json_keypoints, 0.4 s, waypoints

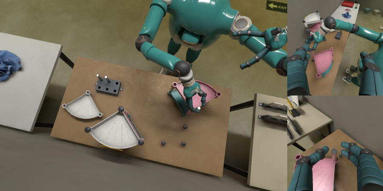R 588 183 377, 39 70 -60, 88 -47 3, 31, tips 0 -25 146, 12 23 147, -12 23 147. L 346 206 578, 41 -70 -58, -86 -51 0, 126, tips 0 75 145, 12 -74 147, -12 -74 147. Base. Camera 817 -18 1208, -19 -10 -98, -41 91 -1
{"right": {"points": [540.5, 99.0, 449.5, 565.1, 194.6, 376.7, 609.9, 170.7, 378.2], "thumb": [0.0, -25.2, 146.0], "index": [11.5, 22.8, 146.6], "middle": [-11.5, 22.6, 146.7]}, "left": {"points": [296.0, 290.4, 647.9, 282.6, 169.1, 578.2, 408.7, 242.9, 578.6], "thumb": [0.0, 75.1, 145.4], "index": [11.5, -74.1, 146.5], "middle": [-11.5, -74.1, 146.5]}, "base": [0.0, 0.0, 0.000]}

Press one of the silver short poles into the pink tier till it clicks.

{"right": {"points": [536.8, 102.0, 414.7, 561.5, 197.5, 341.9, 605.8, 173.9, 343.2], "thumb": [0.0, -23.9, 145.7], "index": [11.5, 22.6, 146.5], "middle": [-11.5, 23.0, 146.8]}, "left": {"points": [297.1, 290.1, 647.4, 283.6, 168.9, 577.7, 409.7, 242.7, 578.0]}}
